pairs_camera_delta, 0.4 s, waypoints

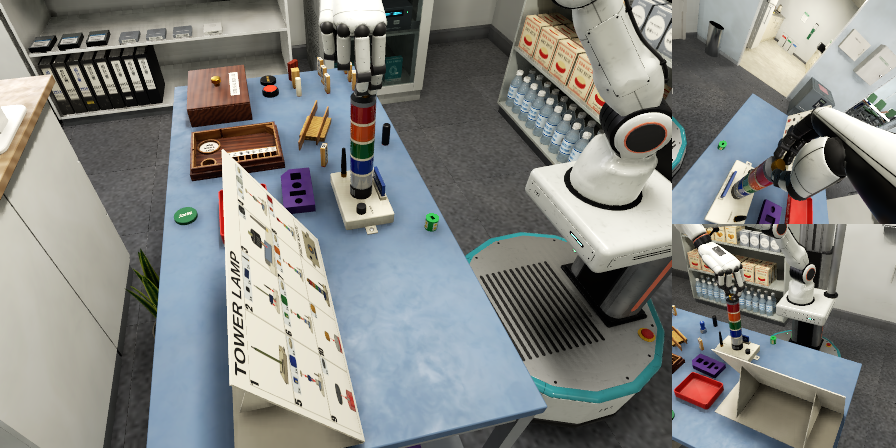R 53 -265 831, 2 73 68, 10 68 -73, 17, tips 21 47 176, 33 86 178, 9 86 178, -15 60 80, -31 59 72. Base. Camera 710, -2 -70 -71

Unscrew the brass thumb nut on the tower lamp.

position x=+1 y=-8 z=-9 rotation rx=+0.1 ry=+0.9 rz=-0.7 grip=-13 thumb thumb_x=+0 thumb_y=+7 thumb_z=-2 index index_x=-1 index_y=-4 index_z=-1 middle middle_x=+0 middle_y=-4 middle_z=-2 ring ring_x=+0 ring_y=+0 ring_z=+0 little little_x=+1 little_y=+0 little_z=+1 | base forward=+0 left=+0 turn_left=+0.0
